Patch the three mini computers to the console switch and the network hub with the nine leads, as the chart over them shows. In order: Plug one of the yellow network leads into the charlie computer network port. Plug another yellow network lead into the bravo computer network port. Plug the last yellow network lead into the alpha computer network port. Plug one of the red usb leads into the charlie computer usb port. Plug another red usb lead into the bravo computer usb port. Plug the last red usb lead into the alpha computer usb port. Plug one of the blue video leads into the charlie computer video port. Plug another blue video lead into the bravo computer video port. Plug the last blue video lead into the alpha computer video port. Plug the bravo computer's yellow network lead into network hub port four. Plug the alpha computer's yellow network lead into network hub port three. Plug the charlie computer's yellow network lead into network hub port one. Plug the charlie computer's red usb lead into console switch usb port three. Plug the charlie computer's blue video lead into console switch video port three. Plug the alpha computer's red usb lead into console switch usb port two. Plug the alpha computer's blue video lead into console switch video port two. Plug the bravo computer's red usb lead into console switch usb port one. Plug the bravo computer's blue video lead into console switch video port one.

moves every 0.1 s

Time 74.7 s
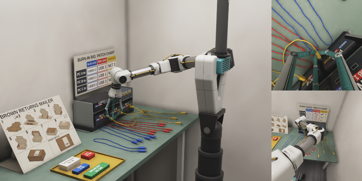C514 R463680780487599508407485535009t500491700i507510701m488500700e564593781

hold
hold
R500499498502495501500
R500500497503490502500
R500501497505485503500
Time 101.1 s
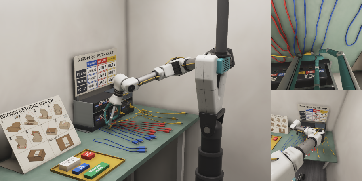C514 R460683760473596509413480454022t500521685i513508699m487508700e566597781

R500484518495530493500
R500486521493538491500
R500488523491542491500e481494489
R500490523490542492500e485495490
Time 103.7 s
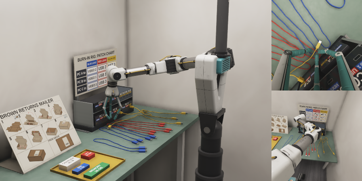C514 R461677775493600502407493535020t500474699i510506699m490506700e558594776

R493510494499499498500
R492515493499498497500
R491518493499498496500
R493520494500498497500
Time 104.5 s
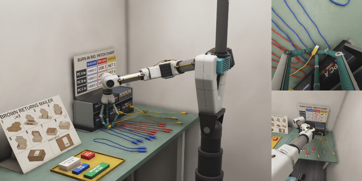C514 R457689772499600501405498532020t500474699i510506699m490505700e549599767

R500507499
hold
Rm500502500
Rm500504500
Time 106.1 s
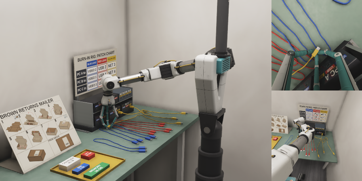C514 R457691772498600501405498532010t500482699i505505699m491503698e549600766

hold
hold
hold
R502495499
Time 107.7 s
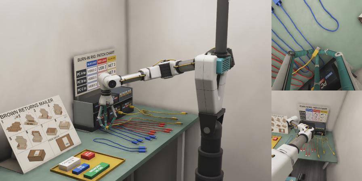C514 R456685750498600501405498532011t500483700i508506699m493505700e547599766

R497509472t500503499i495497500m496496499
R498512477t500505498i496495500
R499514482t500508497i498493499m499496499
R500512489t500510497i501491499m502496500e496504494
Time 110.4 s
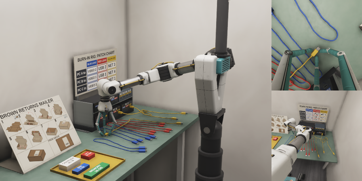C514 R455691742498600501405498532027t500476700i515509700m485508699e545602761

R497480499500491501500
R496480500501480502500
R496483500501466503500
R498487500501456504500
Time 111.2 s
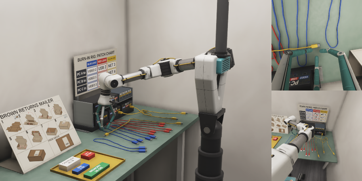C514 R452682743491600497411491456027t500476700i515509700m485508699e547596767

R497492501498450504500
R497492501498451504500
R497492501497457504500
R497493501497464503500
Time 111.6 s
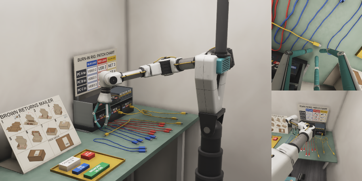C514 R451680743490599489450485415027t500476700i515509700m485508699e548595768

R496493500498475502500
R497495499499484501500
R498496499500492501500
R500498499500496500500
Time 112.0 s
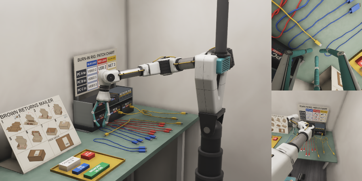C514 R450678743492598484472483406027t500476700i515509700m485508699e547594767

hold
hold
hold
Rt500513500i502501500m504498500
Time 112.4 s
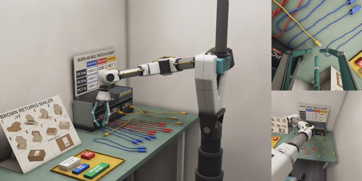C514 R450678743492598484473483405027t500476700i515509700m485508699e546594766

Rt500514500
hold
hold
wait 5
R504501499
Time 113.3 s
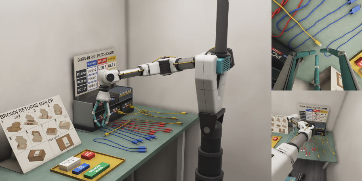C514 R450678743492598484473483405016t500489700i517510700m489506699e546594766

R509504500
R515509502e511504510
R518513503e514504512
R516518503
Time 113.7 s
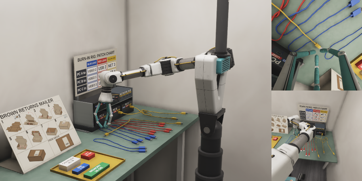C514 R454681744492598484473483405016t500489700i517510700m489506699e550595769

R513522501
R507521500
R504519499
R502513499501500500500
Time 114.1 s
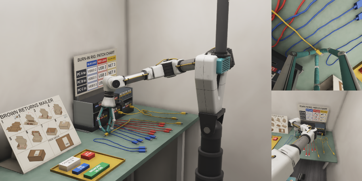C514 R457688745492598484473483405016t500489700i517510700m489506699e552598770

R501508499
hold
hold
hold
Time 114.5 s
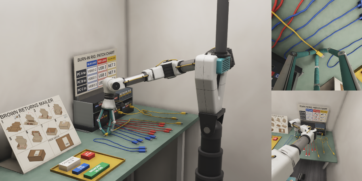C514 R457691745492599485473483405016t500490700i517510700m489506699e552599770

hold
Rt500502500i490494500m506497500
hold
Ri490493499
Rt500503499i485491496m507497499
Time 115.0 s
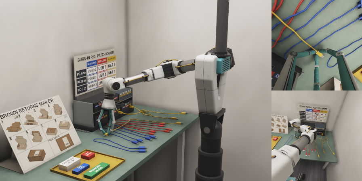C514 R457690745492599485473483405012t500489700i514508701m491504700e552599770

R500500499t500505498i481489494m510496498
Rt500506498i479489493m513495497
Rt500508497i477488491m516496495
Rt500509497i476488490m519496493
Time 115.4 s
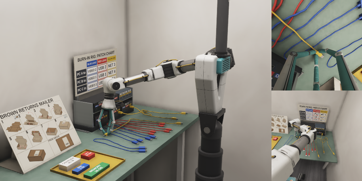C514 R457690745492599485473483405009t500490700i513506701m491503701e552599770

Rt500510497i476489490m522497491
hold
hold
R501495499t500501500i493497497m504500498
R501488499i489494495m506500498
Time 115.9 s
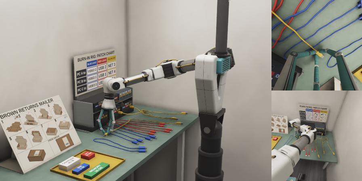C514 R457690745492599485473483405009t500491700i513507702m491503700e552599770

R502475500500502500500i484492493m509500497
R504462501500506500500t500502499i480490491m513499495
R508454505500518500500t500503498i477489490m516499494e514479518
R512451509500530501500t500505498i476489490m519499493e521478523
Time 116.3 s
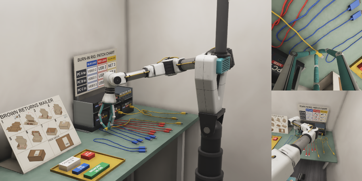C514 R458680745491599485466483407010t500490700i512506700m491503700e554595773

R518457514499540500500e527481525
R523463518499544500500
R527473523499545500500
R529482526500546500500
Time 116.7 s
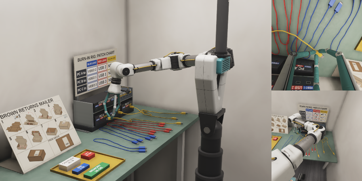C514 R464667752484598491427482434009t500490699i512506700m491503700e565589782

R529492530500546500500
R527501532500546500500
R518512533500546501500e522507509
R508520532500546501500e511510503
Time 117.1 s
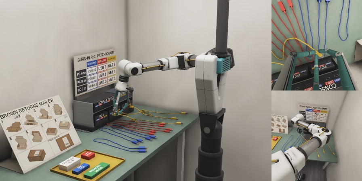C514 R473666764481598501403482482009t500490699i512506700m491503700e575590788

R494526530500542500500
R482529527500536500500
R474525523500524500500
R473521518501513500500
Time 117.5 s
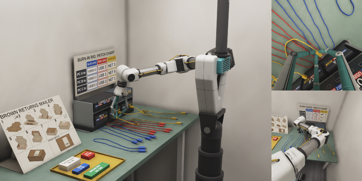C514 R469676775484598508405482526009t500490699i512506700m491503700e571595784

R478512513
R485506508501501501500
R492502504
hold
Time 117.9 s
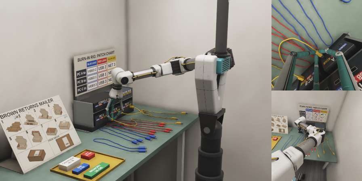C514 R463680779484598509406482529009t500490699i512506700m491503700e566597781

hold
hold
hold
R498498500499502498500
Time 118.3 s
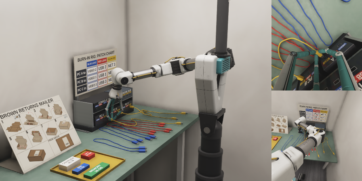C514 R463680779483598509406481529009t500490699i512506700m491503700e566597781

R494498501499503496500
R492497501
R493498501
R496498502500500499500
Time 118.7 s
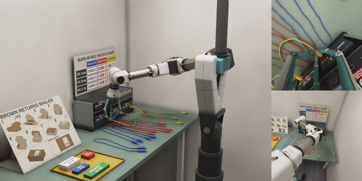C514 R460680780487599509406485532009t500490699i512506700m491503700e562596778

R497498502500500500500
R497499501502500504500
R498499500505500508500
R500500499505500508500
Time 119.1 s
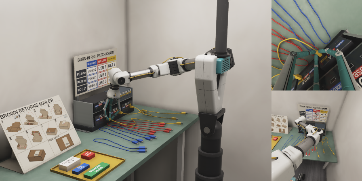C514 R459680781482598511407480531009t500490700i512506700m491503700e563597779

hold
hold
hold
hold
Rt500514496i493498499m505501500
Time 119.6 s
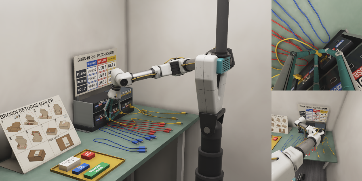C514 R459680781480597513408477531009t500490700i512505700m491503700e565598780

Rt500521493i489497498m508501499
Ri484496496m511501499
Ri479491494m515499497
Ri478487491m518496495
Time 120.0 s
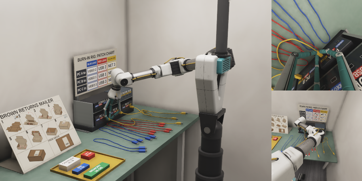C514 R459680780480597513408477531008t500495699i512510702m491506702e565598780

Ri478485491m521493492
Ri479484491m522492491
hold
hold
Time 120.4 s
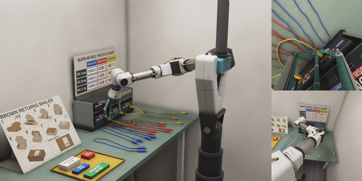C514 R459680781480597513408477531008t500495699i513508702m492505701e565598780

R498499500504500506500e508500505
R497499501507500511500
R495499502508500513500
R492499502506500511500i492497497m504499498
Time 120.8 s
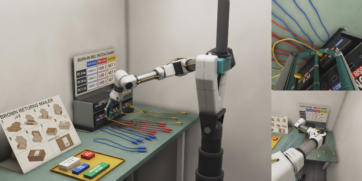C514 R459680781470593519411465529008t500492699i513505702m492503701e569599782

R489498504i487496494m506499496
R487497504i484496493m509500494
Ri480496492m512500494
Ri476494491m516500494
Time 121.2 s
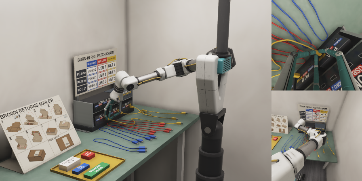C514 R457680782468592521412463529009t500491699i512506700m491503699e570600782

R493498503i474494490m519501495
R495499502
R497499501
R498499500
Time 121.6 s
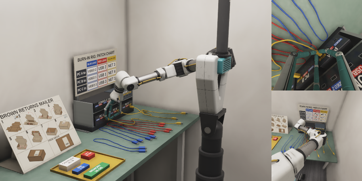C514 R458680782467592521412462529008t500493699i512507701m491504700e570600782

Ri491496498m506500500
R497499500i487493497m509498499
Ri483489495m513497498
Ri479487492m516496496
Ri477487491m519495494
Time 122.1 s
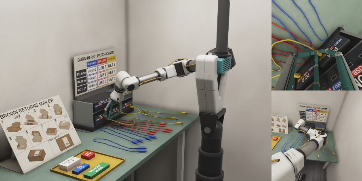C514 R458680782467592521412462529008t500493699i513507702m491504701e571600783

Rt500497500i486492493m510500496
Rt500495500i490494495m507502497
Rt500495499i494498495m503505497
Ri497503497m500510498
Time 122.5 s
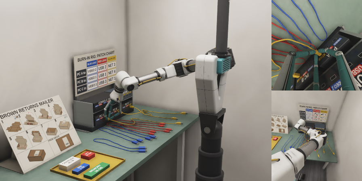C514 R457680782466592521412461529011t500489698i513505700m490503699e571600783

Rt500501500i500507499m497513500
Rt500503502i503511502m495513502
hold
Rt500505500i504498503m498490503
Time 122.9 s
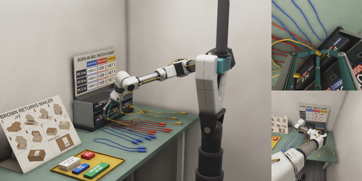C514 R457680782466592521412461529021t500490700i516515701m487513700e571600783

Rt500506499i501494501m500481502
Rt500507498m501481501
Rt500509497m502499500
Rt500509496m501509499
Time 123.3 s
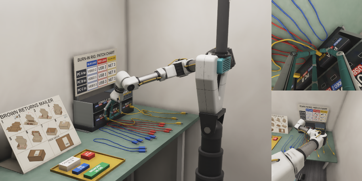C514 R457680782466592521412461529014t500491699i517509702m487498702e571600783

Rt500510496m500510499
hold
hold
R499495499t500508498
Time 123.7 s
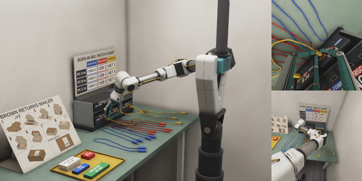C514 R458680782467592521412462529015t500492698i517509702m487506701e571600783

R502490497t500507498
R510479493t500506499
R519466487500498500500t500504499
R532460485500489499500t500498501m500501500e532479520
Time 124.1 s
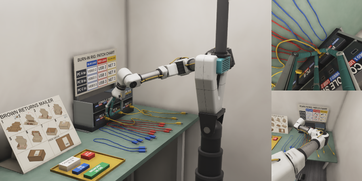C514 R461673779466592521412461527011t500497697i517509702m487506701e574598785

R542463487499475498500t500494502i501501499m500501499e543475524
R546472492499462496500t500494502i502502499m500501499
R545482495499454494500t500495501i502502498
R541489497499450494500m499501499
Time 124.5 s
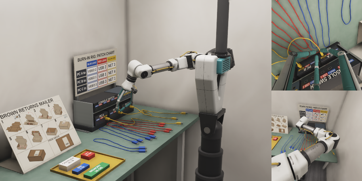C514 R476664776465593505407465487018t500490699i518511700m487507700e589590793

R537493498500450494500
R536495499501450494500
R536496499502450494500i501500500
R536496499502450494500e512489503
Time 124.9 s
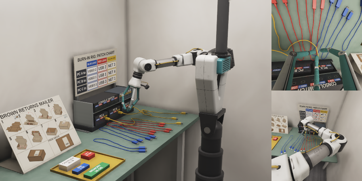C514 R489663774474596487428472437019t500489699i519511700m486507700e599585795

R536497499503450495500e508490502
R535498499504450496500e507491502
R535499498504449496500e507493502
R536499498505449497500
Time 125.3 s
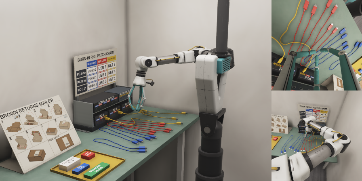C514 R503663774488597480475477406020t500489699i519511700m486507700e602582796

R536500497505450497500
R536500497506450498500
R536501496506450499500
R537502496506450500500e515498501
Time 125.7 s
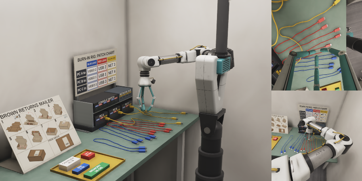C514 R516664774501599484533484407020t500489699i519511700m486507700e605581797

R537502497505450501500e521495502
R537504497505450502500
R537506497505450502500
R537511496504450503500
